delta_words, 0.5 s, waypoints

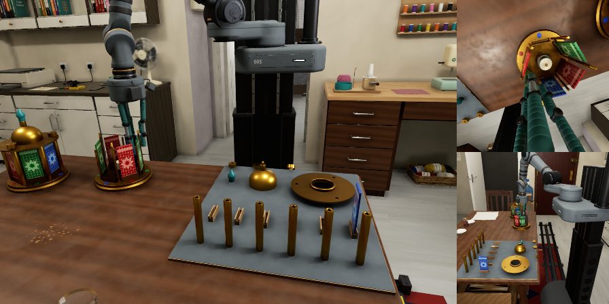R -297 311 880, 1 100 0, -99 1 -13, 28. Base. Camera 430, -1 37 93, 100 4 0

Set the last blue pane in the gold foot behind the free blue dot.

R right 12 up 74 near 6 open 6 B500500500
